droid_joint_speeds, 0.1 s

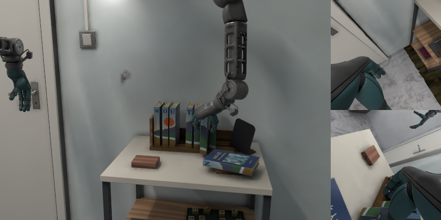R joints -27 71 -75 74 -125 -54 125, 20 -487 142, 46 -17 -87, 34 94 0, 40, tips 15 19 124, 21 74 125, 4 74 125, -13 75 122. L joints -40 18 -6 127 12 -81 1, 171 241 246, -55 11 -83, -80 23 56, 96, tips 15 12 123, 21 -106 124, 4 -106 125, -13 -107 122. Torso joints 717. Base. Camera -1154 -115 507, 96 -17 -23, -18 -98 0

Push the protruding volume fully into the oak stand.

[-0.19, -0.04, 0.25, 0.34, 1.00, 0.61, -0.88, 0.58, 0.000, 0.000, 0.000, 0.000, 0.000, 0.000, 0.000, 0.000, 0.000, 0.000, 0.000, 0.000, 0.00, 0.00, 0.00, 0.00, 0.00, 0.00, 0.00, 0.00, 0.000, 0.000, 0.000, 0.000, 0.000, 0.000, 0.000, 0.000, 0.000, 0.000, 0.000, 0.000, 0.000, 0.000, 0.000, 0.00]
